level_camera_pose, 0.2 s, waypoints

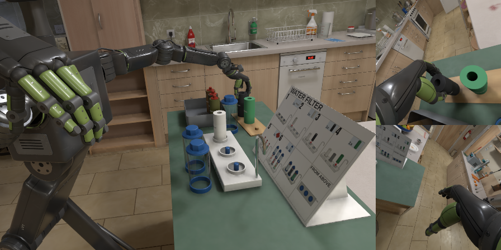R -178 132 310, 0 100 0, 98 0 -19, 96, tips 15 -12 123, 21 106 124, 4 106 125, -13 107 122, -28 104 102. L 238 474 1329, 1 100 -1, -85 1 -53, 44, tips 15 -17 124, 24 -75 125, 6 -75 125, -10 -40 60, -21 -40 54. Base. Camera 595, -4 42 91, 100 9 0
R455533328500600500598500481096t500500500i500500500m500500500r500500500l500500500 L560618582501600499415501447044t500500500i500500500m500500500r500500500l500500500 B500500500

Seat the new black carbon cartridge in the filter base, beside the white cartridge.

L560618582501600499415501447029t502471493i498515497m500514496r500500498l500500498
